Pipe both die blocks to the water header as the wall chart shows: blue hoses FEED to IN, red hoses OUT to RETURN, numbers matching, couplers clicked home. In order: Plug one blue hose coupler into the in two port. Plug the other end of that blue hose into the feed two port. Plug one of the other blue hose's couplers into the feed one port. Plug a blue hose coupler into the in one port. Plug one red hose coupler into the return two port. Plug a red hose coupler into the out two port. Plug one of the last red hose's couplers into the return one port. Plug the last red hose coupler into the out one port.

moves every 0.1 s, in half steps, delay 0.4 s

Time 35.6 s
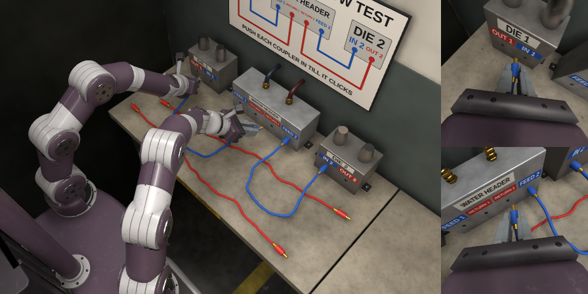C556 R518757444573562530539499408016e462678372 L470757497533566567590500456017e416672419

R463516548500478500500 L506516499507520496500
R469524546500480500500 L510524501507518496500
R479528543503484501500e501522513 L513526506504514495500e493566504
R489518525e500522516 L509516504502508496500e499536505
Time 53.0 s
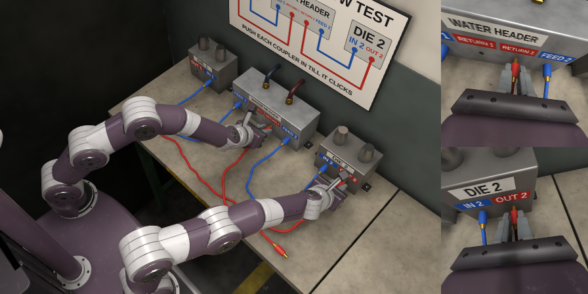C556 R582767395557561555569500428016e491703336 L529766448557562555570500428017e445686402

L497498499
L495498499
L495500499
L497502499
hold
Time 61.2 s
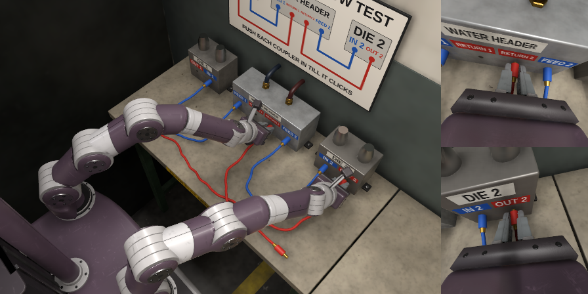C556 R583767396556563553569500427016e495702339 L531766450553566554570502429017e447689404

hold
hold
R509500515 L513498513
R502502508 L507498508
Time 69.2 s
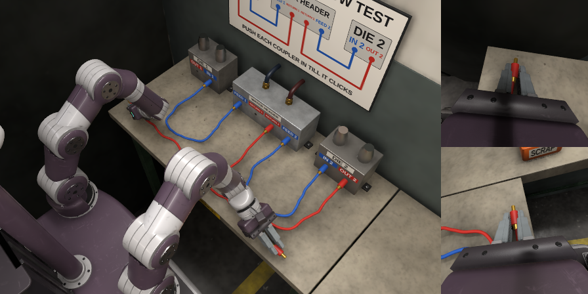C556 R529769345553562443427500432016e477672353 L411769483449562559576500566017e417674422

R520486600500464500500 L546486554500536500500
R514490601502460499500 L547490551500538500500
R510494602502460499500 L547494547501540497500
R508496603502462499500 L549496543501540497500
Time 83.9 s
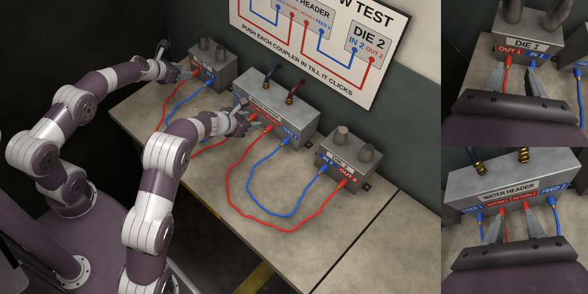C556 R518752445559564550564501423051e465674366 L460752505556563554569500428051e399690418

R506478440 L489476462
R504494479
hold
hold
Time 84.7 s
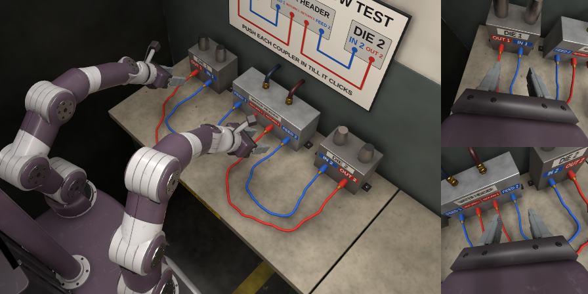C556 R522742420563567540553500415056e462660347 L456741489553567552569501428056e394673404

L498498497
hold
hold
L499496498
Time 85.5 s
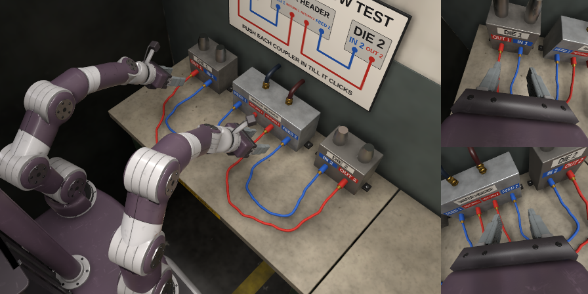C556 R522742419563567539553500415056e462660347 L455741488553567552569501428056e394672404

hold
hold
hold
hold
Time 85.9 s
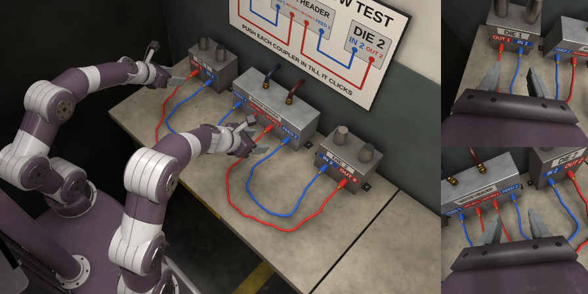C556 R522742419563567539553500415056e462660347 L455741489553567552569501428056e394672404

hold
hold
hold
hold
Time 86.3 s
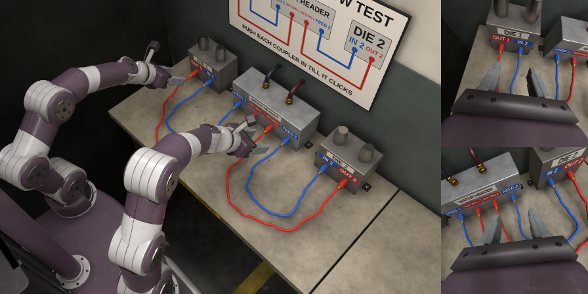C556 R522742419563567539553500415056e462660347 L455741489553567552569501428056e394672404

done
